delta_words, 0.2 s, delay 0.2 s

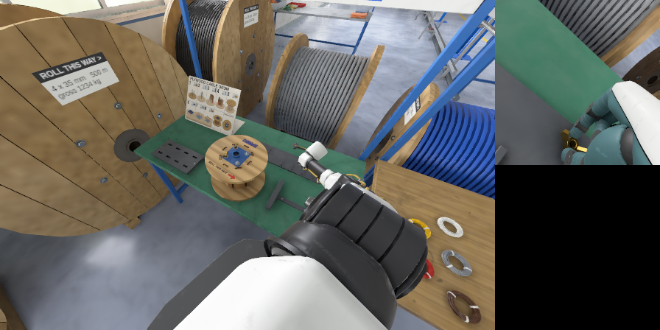R 348 743 622, 1 100 0, 43 0 90, 3, tips 15 33 124, 16 58 125, 7 44 68, -9 40 60, -21 40 55. Base. Head -41 51. Camera 1546, 0 78 63, 100 0 0

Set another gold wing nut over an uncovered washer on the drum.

R left 2 up 8 close 3t501512497i502491497m500500495r499502497l500501498 B500500500
